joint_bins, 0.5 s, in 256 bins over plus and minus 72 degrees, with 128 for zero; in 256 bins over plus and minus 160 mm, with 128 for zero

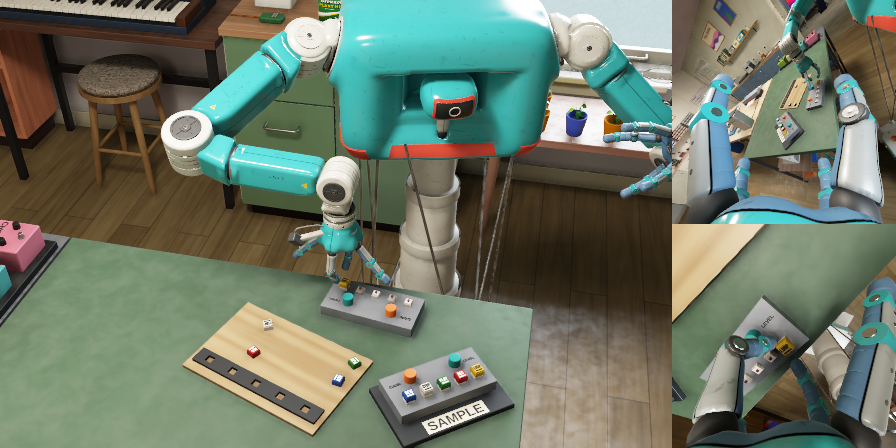R joints 57 57 -67 123 72 -86 -78, 356 -217 73, 0 0 -100, -90 43 0, 27, tips 0 -21 123, 95 0 110, 0 20 123, -94 0 110. L joints 14 42 22 115 -61 88 -130, 369 284 322, 15 -97 -21, -99 -16 3, 126, tips 0 73 123, 73 0 123, 0 -73 123, -73 0 123. Torso joints 465. Base. Camera 1543 -213 1125, -79 -1 -62, 1 100 -2

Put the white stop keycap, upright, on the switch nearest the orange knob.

120 145 139 108 136 135 152 58 128 128 128 128 128 128 128 128 128 128 128 128 128 128 128 128 128 128 128 255 128 128 128 128 128 128 128 128 128 128 128 128 128 128 128 128
